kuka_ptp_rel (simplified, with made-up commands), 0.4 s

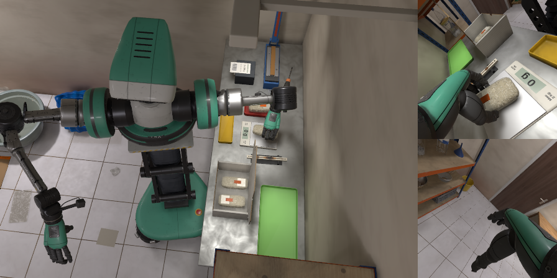R joints -14 107 12 120 79 -50 43, 453 -334 365, 0 0 -100, 100 0 0, 96, tips 15 -12 123, 21 106 124, 4 106 125, -13 107 122, -28 104 102. L joints -50 94 -78 88 75 76 -7, -103 521 72, 0 -2 -100, -92 38 -1, 50, tips 15 -12 124, 21 -77 125, 4 -77 125, -13 -76 121, -28 -90 109. Torso joints 455. Base. Camera 805 138 1687, -48 5 -87, 10 99 0

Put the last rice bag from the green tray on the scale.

R: PTP_REL {A1 0.18, A2 -0.09, A3 -0.09, A4 0.13, A5 -0.08, A6 -0.11, A7 0.05}
L: PTP_REL {A1 1.44, A2 -4.65, A3 1.52, A4 -4.71, A5 -1.60, A6 -2.42, A7 0.87}
L: GRIP(48.2)
L: SET_thumb({thumb_x -0.3, thumb_y 16.0, thumb_z 1.4})
L: SET_index({index_x 1.1, index_y -8.4, index_z 1.1})
L: SET_middle({middle_x -0.1, middle_y -4.4, middle_z 0.1})
L: SET_ring({ring_x 0.1, ring_y -2.8, ring_z 0.3})
